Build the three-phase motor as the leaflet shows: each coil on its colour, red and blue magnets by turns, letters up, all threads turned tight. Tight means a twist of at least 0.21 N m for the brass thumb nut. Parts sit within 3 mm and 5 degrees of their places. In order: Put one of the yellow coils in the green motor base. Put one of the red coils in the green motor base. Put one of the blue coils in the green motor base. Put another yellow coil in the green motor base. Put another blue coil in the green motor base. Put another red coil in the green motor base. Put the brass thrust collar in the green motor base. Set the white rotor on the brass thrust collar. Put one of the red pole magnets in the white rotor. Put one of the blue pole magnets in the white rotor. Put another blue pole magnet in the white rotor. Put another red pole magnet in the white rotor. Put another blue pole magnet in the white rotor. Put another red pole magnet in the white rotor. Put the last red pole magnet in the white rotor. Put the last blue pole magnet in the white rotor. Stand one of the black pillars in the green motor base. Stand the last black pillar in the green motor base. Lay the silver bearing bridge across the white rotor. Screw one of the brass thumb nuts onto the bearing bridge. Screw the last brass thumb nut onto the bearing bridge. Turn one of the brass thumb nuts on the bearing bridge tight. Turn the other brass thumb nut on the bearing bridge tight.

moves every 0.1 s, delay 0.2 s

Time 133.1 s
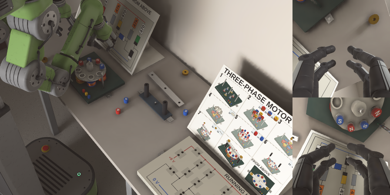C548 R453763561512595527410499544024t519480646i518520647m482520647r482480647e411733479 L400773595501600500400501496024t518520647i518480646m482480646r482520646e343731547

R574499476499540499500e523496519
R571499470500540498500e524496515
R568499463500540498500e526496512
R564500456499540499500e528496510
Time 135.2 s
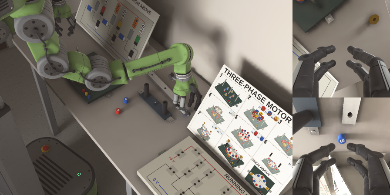C548 R535787493519596477576500565024t519480646i518520647m482520647r482480647e449732488 L400773595501600500400501496024t518520647i518480646m482480646r482520646e343731547

R500511502
R499512501
R499510500
R499506499
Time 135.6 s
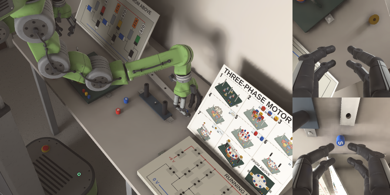C548 R536790493519595477576500565027t519478646i518522647m482521647r482478647e449733488 L400773595501600500400501496024t518520647i518480646m482480646r482520646e343731547

R499503499
hold
R499499500
hold
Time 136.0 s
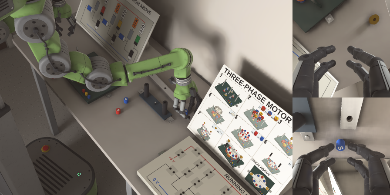C548 R536793493519595477576500565028t519478646i518522647m482521647r482478647e449734488 L400773595501600500400501496024t518520647i518480646m482480646r482520646e343731547

hold
hold
R498498500
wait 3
R499499500t500505500i500495500m500494500r500505500
hold
Ri500495500m500494500r500505500
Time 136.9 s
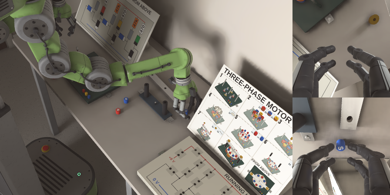C548 R536793493519595477576500565028t519478646i518522647m482521647r482478647e449734488 L400773595501600500400501496024t518520647i518480646m482480646r482520646e343731547

Rt500505500i500495500m500496500r500505500
Rt500503499i500496498m500495498r500504498
Rt500507497i500489496m500488495r500511496
Rt500512495i500481492m500483492r500516493
